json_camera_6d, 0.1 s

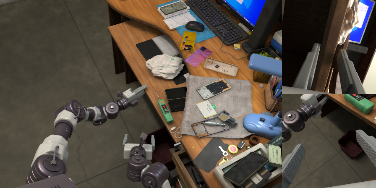R -7 192 1226, 4 -34 94, 100 3 -3, 104. L 27 -30 1513, 77 -51 38, 0 -61 -80, 34. Camera 1833, 0 -61 -80
{"right": {"position": [-0.007, 0.192, 1.226], "rotation": [0.022, -0.941, -0.338, 0.999, 0.034, -0.028], "gripper": 0.104}, "left": {"position": [0.027, -0.030, 1.513], "rotation": [-0.636, -0.613, 0.469, -0.002, -0.606, -0.796], "gripper": 0.034}}

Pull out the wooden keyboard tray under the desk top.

{"right": {"position": [-0.007, 0.192, 1.226], "rotation": [0.022, -0.941, -0.339, 0.999, 0.033, -0.028], "gripper": 0.104}, "left": {"position": [0.041, -0.035, 1.518], "rotation": [-0.639, -0.612, 0.467, 0.000, -0.607, -0.795], "gripper": 0.026}}
